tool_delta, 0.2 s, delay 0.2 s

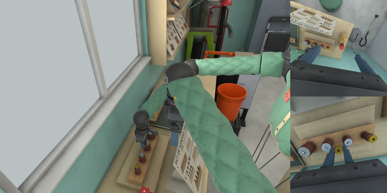R -62 875 715, 1 100 0, -31 1 -95, 26. L 80 475 446, 0 100 0, -26 0 -97, 110. Base. Camera 1058, -4 59 81, 100 6 0

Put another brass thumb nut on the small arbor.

R494538518500499500474 L500499500 B500500500
